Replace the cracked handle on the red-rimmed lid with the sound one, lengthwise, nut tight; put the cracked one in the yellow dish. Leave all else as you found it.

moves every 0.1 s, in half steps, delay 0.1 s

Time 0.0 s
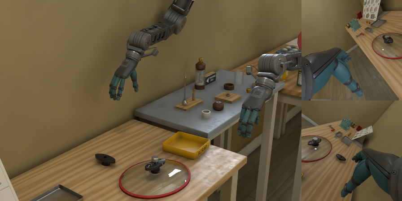C522 R476651647500600499439500421096t515488623i521606624m504606625r487607622e526598751 L584653571501600500561499579096t515512623i521394624m504394625r487393622e671601643

hold
Re513506494
Re534516483
Re550522474
Re554520469
Re553516466
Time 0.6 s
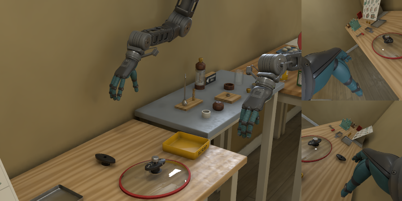C522 R476651647501600499439500421096t515488623i521606624m504606625r487607622e532601748 L584653571501600500561499579096t515512623i521394624m504394625r487393622e671601643

Re547514468
hold
hold
hold
hold
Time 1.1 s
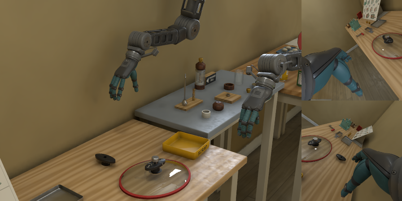C522 R476651647500600499439500421096t515488623i521606624m504606625r487607622e541604742 L584653571501600500561499579096t515512623i521394624m504394625r487393622e671601643

R507488497499500502500e495498509 L502488520500526500500t500495501i500505501m500506500r500506500
R512472496496500502500e490496520 L501476540500554500500t500489501i500512501m500512500r500512500
R524452491492500505500e499498521 L504464559500580500500t500488501i500514501m500512500r500512500
R528438489491500507500e497498524 L503460572500598500500t500487500i500512500m500512500r500512500
R533430485490500508500e490498524 L505462578500608500500t500488500i500511500m500512500r500512500
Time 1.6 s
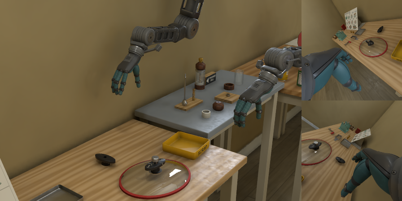C522 R478645646498600497439496421096t515488623i521606624m504606625r487607622e540603745 L584648578501600500584499554082t515502624i521406626m504404625r487404622e681597637

R532428486490500508500e497500517 L504472579502608501500t500488500i500511500m500512500r500512500e529452436
R532428486490500508500e509502505 L504480579502608501500t500488500i500511500m500512500r500512500e502468450
R534430486491500507500 L504488579502610501500t500493500i500502500m500501500r500505500
R532430486490500508500 L504492579502610501500t501476496i500512498m500506499r500505500
R532428486490500508500 L503492581501610498500t500498500i500503500m500503500
